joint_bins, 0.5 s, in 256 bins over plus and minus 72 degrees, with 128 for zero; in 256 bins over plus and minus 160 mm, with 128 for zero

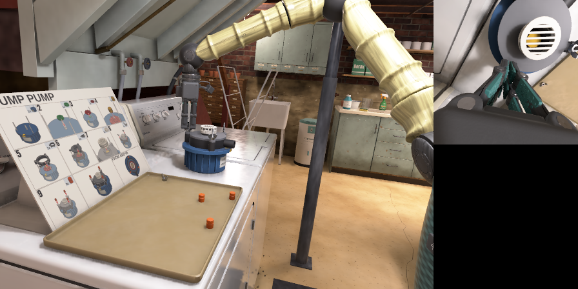R joints 154 35 -2 89 146 64 166, 731 -564 151, 0 0 -100, -19 98 0, 3. Torso joints 561. Camera 539 472 342, 8 -97 -24, -99 -10 7

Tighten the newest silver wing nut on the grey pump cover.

128 125 125 128 133 126 134 0 128
